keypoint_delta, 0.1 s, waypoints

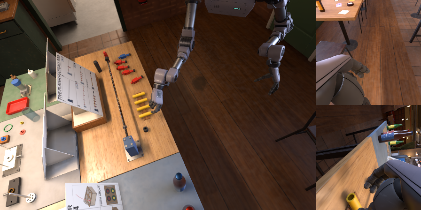R -146 961 639, -61 77 -20, 31 0 -95, 39, tips 15 20 124, 23 74 126, 5 74 126, -11 40 66, -27 37 60. L 571 958 749, -50 86 -8, -65 -31 70, 96, tips 15 12 123, 26 -105 124, 5 -106 125, -16 -106 122, -40 -102 103. Base. Camera 1873, -9 82 56, 99 11 0

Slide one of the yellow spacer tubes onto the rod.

R496507498503502495500501504t500500500i500500500r500500499l500500500 L499501500500499500500499500t500500500i500500500m500500500 B499500500
